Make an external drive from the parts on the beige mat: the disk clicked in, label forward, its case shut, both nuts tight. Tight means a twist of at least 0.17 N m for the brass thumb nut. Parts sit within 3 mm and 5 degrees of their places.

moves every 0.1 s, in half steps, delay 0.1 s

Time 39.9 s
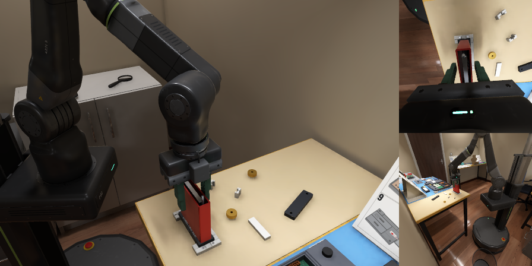C530 R497606361500600500589500547044e444483402

hold
R499486503
R499468503
R506448504500506500500
R519432505500514500500
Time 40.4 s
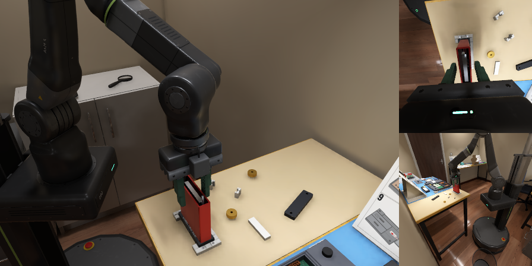C530 R497600361500600500589500545044e441481403

R546442512500530500500
R579474521500546500500
R603508528500558500500
R610528530500562500500
R608538529500564500503
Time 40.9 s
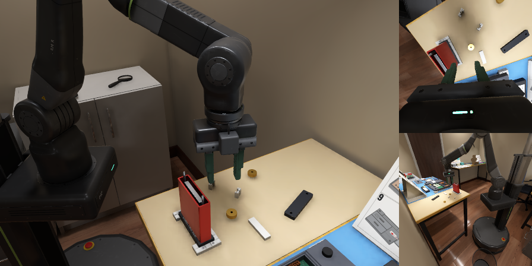C530 R519595367500600500600500504044e451486405

R605544527499564498500
R603546526499564498500
R601548527501562497500
R594546525501558497503
R583542521499550498500
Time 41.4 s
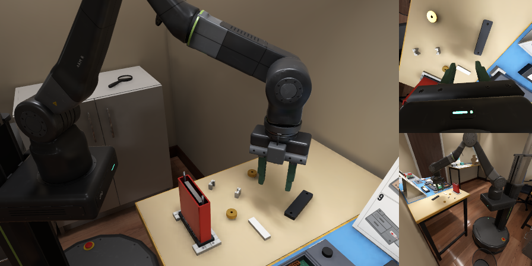C530 R544606373500600500589500454047e469498405

R567534517499538498500
R551526514499524498500
R532516509499512498500
R512506504
hold
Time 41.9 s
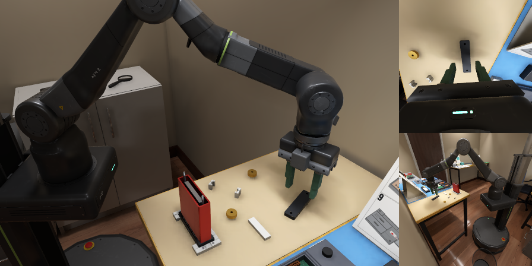C530 R558614377500600499574500433047e482510406

R498498501
hold
R500506500
R498520501
R498532501
R499538503
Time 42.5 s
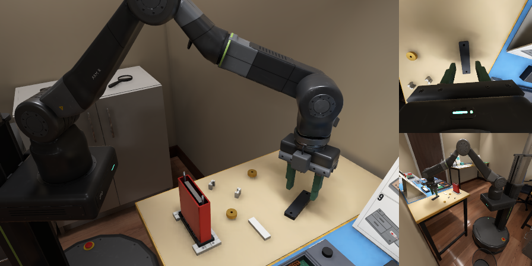C530 R558617377500600500574500433047e483512406

R501534502502500499500
R498530501
R497520499
R498508501
hold
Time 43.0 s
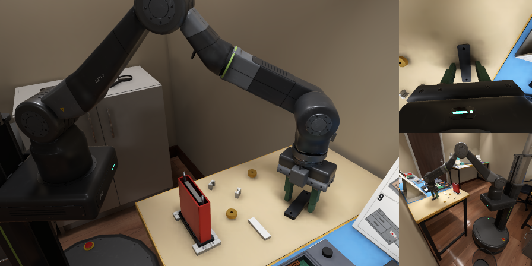C530 R558625377500600500574500433047e486515406

R498498501500500500460
R498498501500500500460
R498498501500500500460
hold
R498498501500500500460
hold
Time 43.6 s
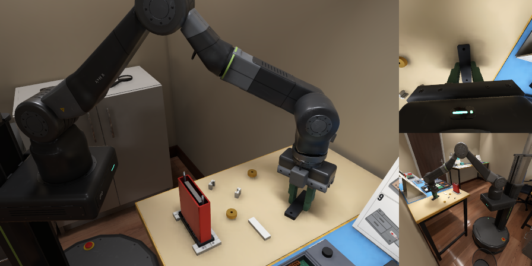C530 R558625377500600501574500433025e486515406

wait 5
R496478501499496498500
R491454499499490498500
R473434496500478500500
R453428489499464503500
R433424483500454500500
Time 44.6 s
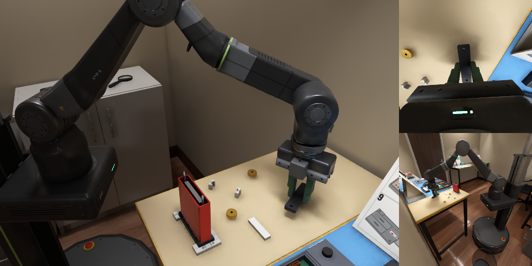C530 R555615376500600500582500442025e479507406

R417430481500448500500
R408436480500444500500
R403444478499444503500
R401450477499444503500
R398454476501444502500
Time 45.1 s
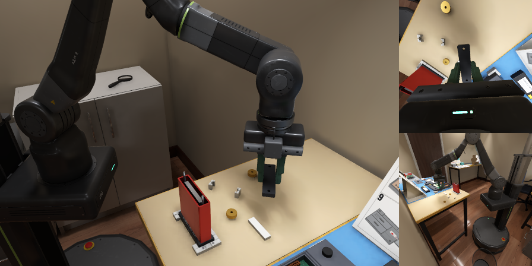C530 R532598370500600500599500488025e458490405

R396458476500444500500
R396464476500446500500
R402472476498450501500
R412478479499456503500
R430486485499470503500
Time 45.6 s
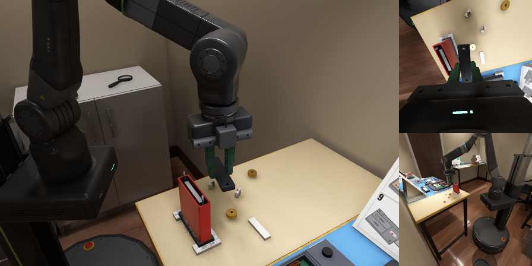C530 R506589363501600500593499536025e438480406

R446492489501484502500
R472498494
R490498497500498500500
hold
hold
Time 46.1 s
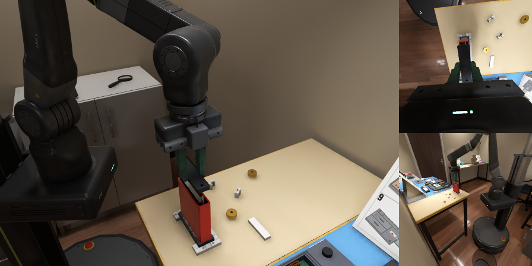C530 R497588361500600500589500546025e434478406

R499512503
R500522504
R499524503
R499520503
R498518501
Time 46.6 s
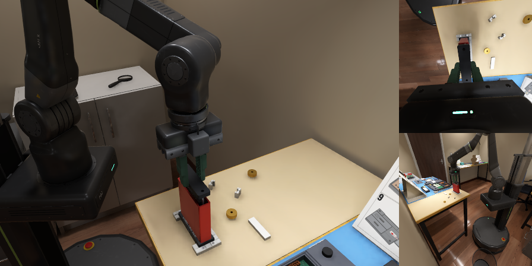C530 R497592361500600500589500546025e436479405

R498516501
R498516501
R499516503
R499510503
hold
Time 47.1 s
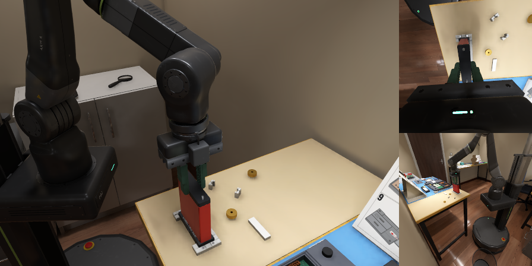C530 R497596361500600500589500546025e438480404

hold
R498502501500498500517
hold
hold
hold
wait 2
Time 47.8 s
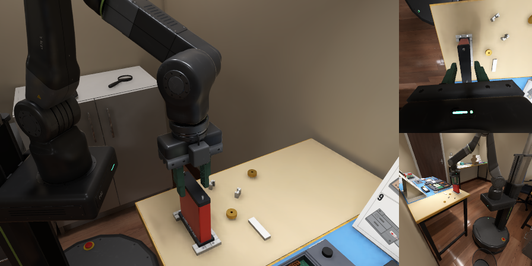C530 R497597361500600500588500547042e439480404

R499490503499496498500
R499476503499486498500
R501464502500466500500
R504458505500440500500
R514462508498418501500
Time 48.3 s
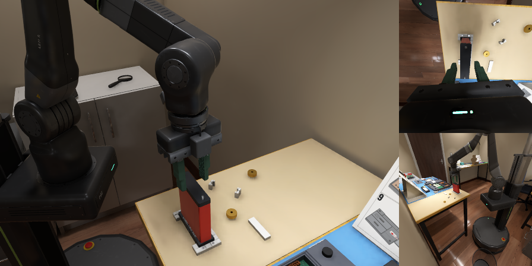C530 R498590361500600500574499568042e435479406

R526472511498404501500
R536488514500398500500
R536508516500396500500
R534522517500394500500
R532530515500394500500
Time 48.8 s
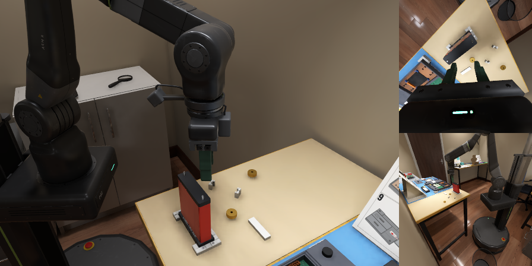C530 R505588364500600500500500600042e438480406

R529534512500394500500
R523538510500394500500
R521540509499394498500
R519540510499396498500
R517540511500396500500
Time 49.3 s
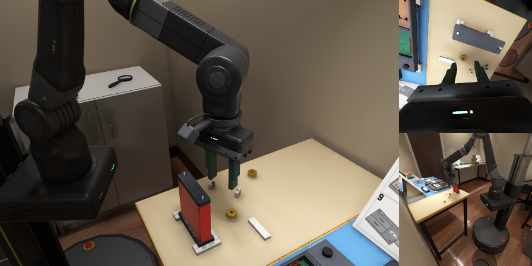C530 R513600368500600500412500548042e449485405

R516542509500394500500
R513542506499400498500
R510540505499410498500
R507534506500428500500
R507530506500450500500
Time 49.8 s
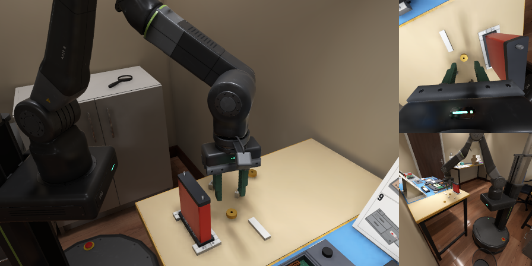C530 R517611369500600500406500465042e458490404

R503520503499470498500
hold
hold
R499498503500500500500
hold
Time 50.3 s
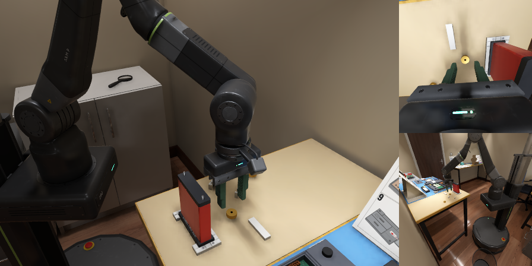C530 R517613369500600500412500453042e459491403

R498506501
R498520501
R499532503
R501538502
R499538503
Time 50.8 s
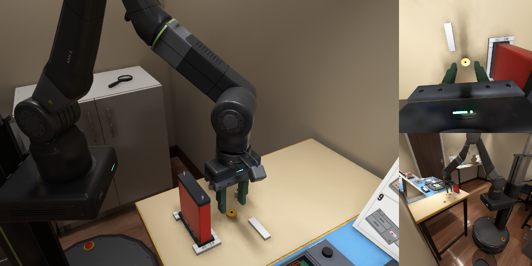C530 R518620370500600500412500453042e463494402

R498532501
R496520501
R498508501
hold
hold
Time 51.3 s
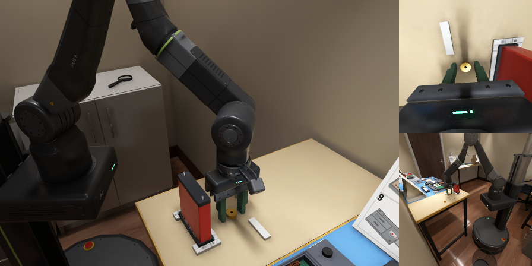C530 R518625370500600500412500453042e466496402

R498498501500500500460
R498498501500500500460
R498498501500500500460
R499498503500500500462
hold
hold
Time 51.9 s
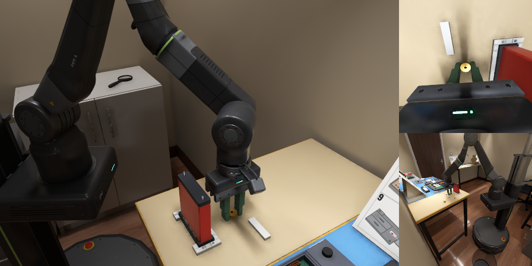C530 R518625370500600500412500453024e466496402

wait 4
R498478501
R496456501
R495430498499492498500
R493414494500484500500
R487402488500476500500
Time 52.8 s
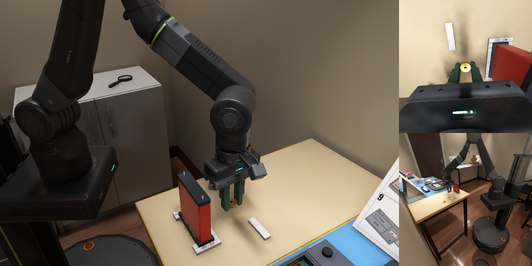C530 R517612369500600500415500448024e458490404

R479402480500472500500
R468406467500472500500
R460414458500472500500
R452432450500474500500
R450450449499476503500
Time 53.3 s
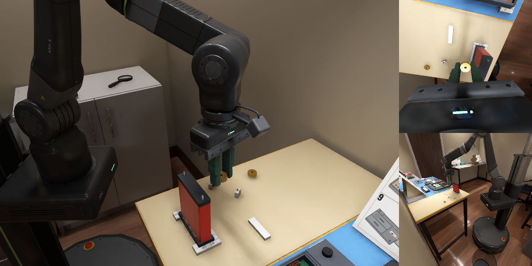C530 R509589360501600500430501428024e442482404

R456470455499482503500
R468484467500490500500
R482494481500496500500
hold
hold
